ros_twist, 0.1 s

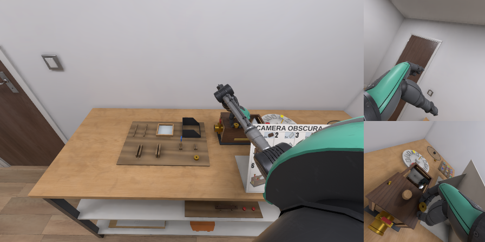R 431 -562 143, -2 0 -100, -41 -91 1, 21, tips 16 26 125, 24 63 126, 6 62 125, -10 43 56, -22 42 51. L 382 460 681, 69 -71 -15, -69 -58 -43, 96, tips 15 12 123, 21 -106 124, 4 -106 125, -13 -107 122, -28 -104 102. Base. Head -30 41. Camera 77 -41 667, 65 -37 -66, -50 -87 0

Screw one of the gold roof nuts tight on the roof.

right_twist: {linear: {x: 0.007, y: -0.004, z: 0.001}, angular: {x: 0.01, y: -0.01, z: 1.89}}
right_gripper: {position: 0.026}
right_thumb: {thumb_x: -0.001, thumb_y: -0.016, thumb_z: 0.000}
right_index: {index_x: 0.000, index_y: 0.019, index_z: 0.000}
right_middle: {middle_x: 0.000, middle_y: 0.019, middle_z: 0.000}
right_ring: {ring_x: 0.000, ring_y: 0.000, ring_z: 0.000}
right_little: {little_x: 0.000, little_y: 0.000, little_z: 0.000}
left_twist: {linear: {x: 0.000, y: 0.000, z: 0.000}, angular: {x: 0.00, y: 0.00, z: 0.00}}
left_gripper: {position: 0.096}
left_thumb: {thumb_x: 0.000, thumb_y: 0.000, thumb_z: 0.000}
left_index: {index_x: 0.000, index_y: 0.000, index_z: 0.000}
left_middle: {middle_x: 0.000, middle_y: 0.000, middle_z: 0.000}
left_ring: {ring_x: 0.000, ring_y: 0.000, ring_z: 0.000}
left_little: {little_x: 0.000, little_y: 0.000, little_z: 0.000}
cmd_vel: {linear: {x: 0.000, y: 0.000}, angular: {z: 0.00}}
head: {pan: 0.00, tilt: 0.00}
